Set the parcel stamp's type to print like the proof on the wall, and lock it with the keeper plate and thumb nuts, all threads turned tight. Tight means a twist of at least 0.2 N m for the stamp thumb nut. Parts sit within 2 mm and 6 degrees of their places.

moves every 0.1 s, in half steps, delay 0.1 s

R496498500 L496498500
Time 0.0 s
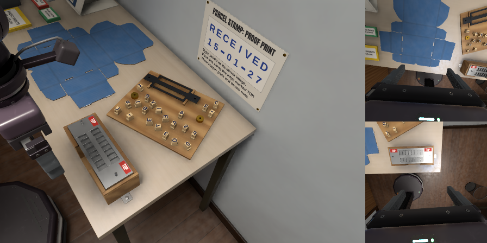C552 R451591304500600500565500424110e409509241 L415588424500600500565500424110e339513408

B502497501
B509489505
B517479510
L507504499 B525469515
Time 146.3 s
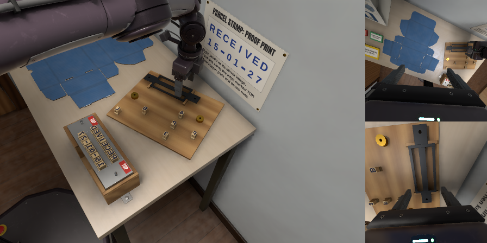C552 R516647399500600499550501587078e487545336 L446562438500600500581500441110e377487406

Re489510506
R498500495
hold
hold
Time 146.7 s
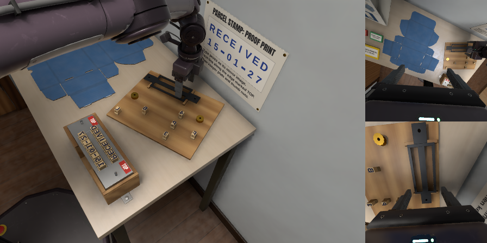C552 R517648399500600500550501587078e486546336 L447562438500600500581500441110e377487405

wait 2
R497498492
R498498490
R497496492
R496496494
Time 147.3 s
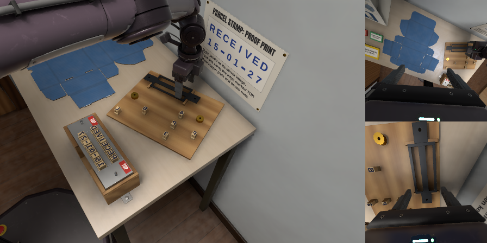C552 R517648398500600499550501587078e487546335 L447562438500600500581500441110e377487405

hold
hold
R487498501
R478500506
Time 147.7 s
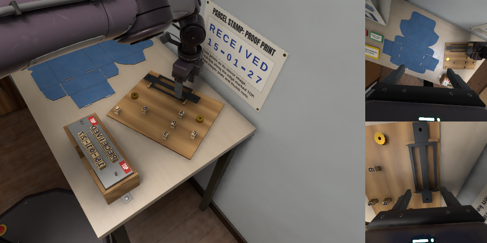C552 R517648398500600500550501587078e488546335 L447562438500600500581500441110e377487405

R472504509501502498500
R472510509
R478516506
R487520501
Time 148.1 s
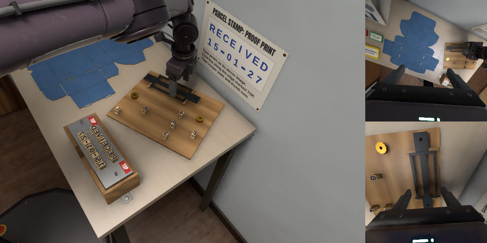C552 R512650401500600500551500586078e486546337 L447562438500600500581500441110e377487405

R492520499
R497516497502500501460
R498508495502500501460
R498500495500500500460
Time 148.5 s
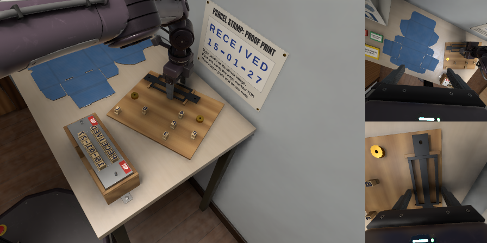C552 R510654401500600500551500586078e483550338 L447562438500600500581500441110e377487405

hold
R496498494500500500460
R499496493500500500490
R498494495500500500490
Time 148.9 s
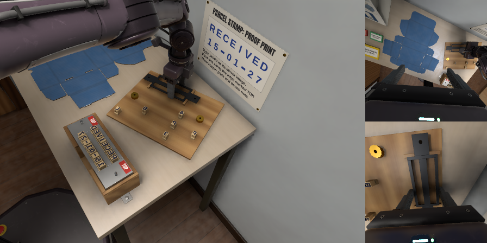C552 R510655401500600500551500586065e483551338 L446562438500600500581500441110e377487405

R498482495500500500490
R495464491
R489440480500502500500
R479422464500504500500
